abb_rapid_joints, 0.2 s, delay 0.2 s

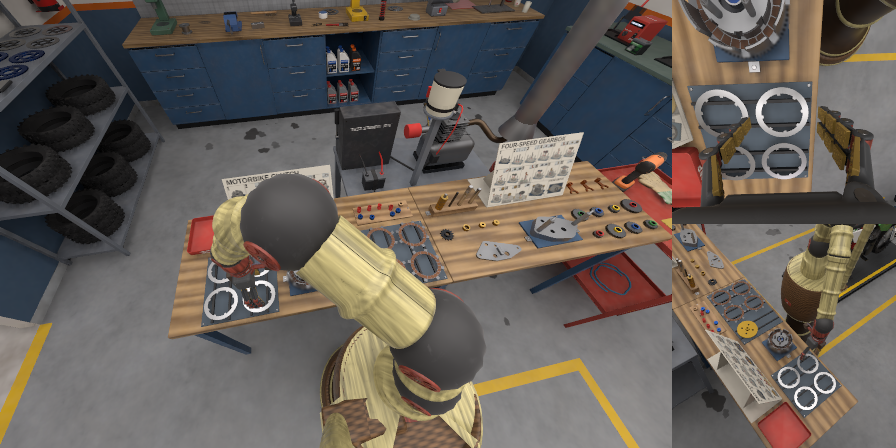R joints -48 16 37 95 0 33 -42, 383 392 93, 0 0 -100, -100 0 0, 105. Torso joints 321. Base. Camera 45 183 925, 55 -11 -83, -20 -98 0
MoveAbsJ [-48.0,15.5,36.8,94.7,-0.3,32.9,-41.9], vmax, fine, tool0;
g_MoveTo 105.2;
Set_torso [321.3];
Set_base [0.0,0.0,0.0];

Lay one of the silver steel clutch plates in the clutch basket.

MoveAbsJ [-49.3,22.1,38.7,90.5,-0.1,28.1,-40.8], vmax, fine, tool0;
g_MoveTo 132.0;
